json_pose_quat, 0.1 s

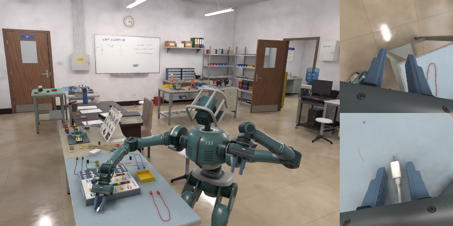R 675 -309 20, 49 20 -85, 36 -93 -1, 30. L 389 330 315, 44 0 -90, 50 -83 25, 30. Base. Camera 1472 674 846, -81 -54 -23, -56 83 2
{"right": {"position": [0.675, -0.309, 0.020], "rotation": [0.057, -0.945, -0.175, -0.271], "gripper": 0.030}, "left": {"position": [0.389, 0.330, 0.315], "rotation": [0.068, 0.932, 0.282, 0.216], "gripper": 0.030}, "base": [0.000, 0.000, 0.000]}

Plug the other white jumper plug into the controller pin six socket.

{"right": {"position": [0.675, -0.309, 0.015], "rotation": [0.057, -0.945, -0.174, -0.272]}}
